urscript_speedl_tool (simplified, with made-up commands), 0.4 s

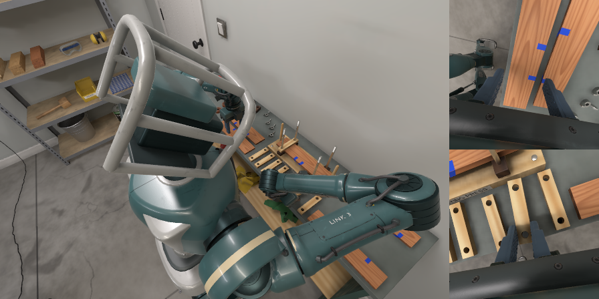R 168 718 361, 44 87 22, 45 0 -89, 21. L -26 676 697, -1 100 0, 84 0 54, 63. Base. Camera 750, -8 76 64, 99 11 0

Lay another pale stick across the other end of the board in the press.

right: speedl(in_tool([0.056, 0.000, -0.100, 0.00, 0.00, 0.00]), a=5)
right: rq_move(254)
left: speedl(in_tool([0.000, 0.000, 0.000, 0.00, 0.00, 0.00]), a=5)
left: rq_move(109)
set_base([0.000, 0.000, 0.000])
